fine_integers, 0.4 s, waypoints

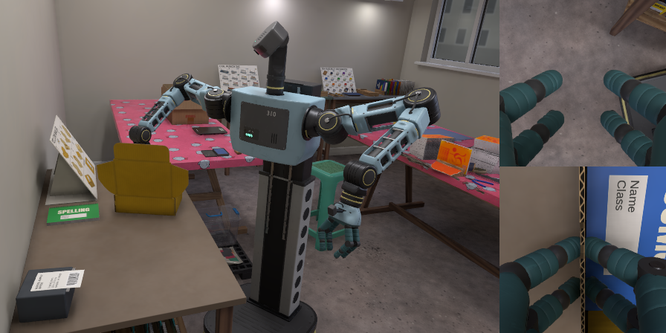R 207 -490 56, -6 8 -99, 83 55 -1, 0, tips 19 -6 130, 19 6 130, -19 6 131, -19 -6 130. L 340 392 151, 32 -8 -95, -24 -97 0, 30, tips 19 23 131, 19 -23 131, -19 -23 131, -19 23 131. Base. Camera 1297 702 729, -80 -50 -34, -55 83 6
20723,-48974,5598,-14454,-26826,-657,0,1893,-589,13026,1857,646,13029,-1857,635,13104,-1857,-605,13039,34006,39181,15145,30392,-3774,5089,2991,1890,2313,13100,1857,-2297,13059,-1857,-2332,13081,-1857,2302,13134,0,0,0

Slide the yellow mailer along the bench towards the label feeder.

26392,-35090,5589,-20866,-22347,-1090,0,1889,1793,11502,1857,-2670,10491,-1857,-2972,10346,-1857,2690,10499,34010,39198,15130,30389,-3772,5070,3012,1892,2375,13091,1857,-2294,13055,-1857,-2374,13083,-1857,2302,13130,4,12,7
